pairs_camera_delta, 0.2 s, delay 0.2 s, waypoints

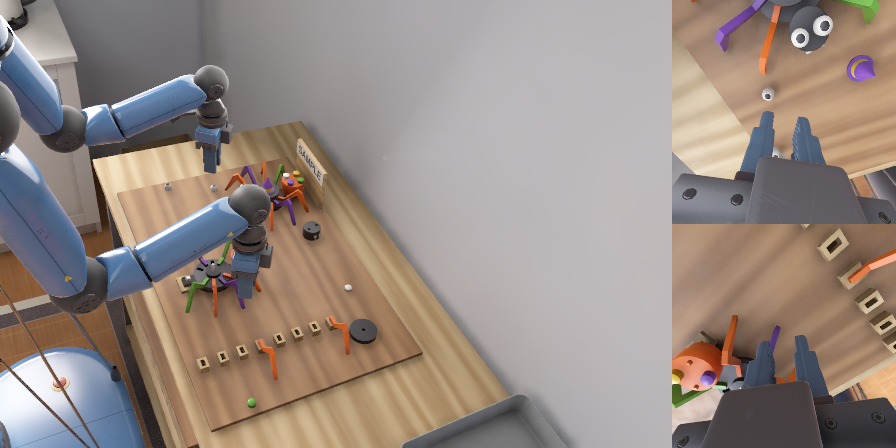R -182 128 1355, -12 73 68, -8 67 -73, 23. L -297 -144 1598, -11 73 68, -17 66 -74, 22. Camera 1119, 12 -73 -67

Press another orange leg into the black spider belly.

R: position x=+45 y=+89 z=-65 rotation rx=-6.8 ry=+41.7 rz=+38.5 | L: position x=+0 y=+0 z=+0 rotation rx=+0.3 ry=-0.6 rz=-0.5
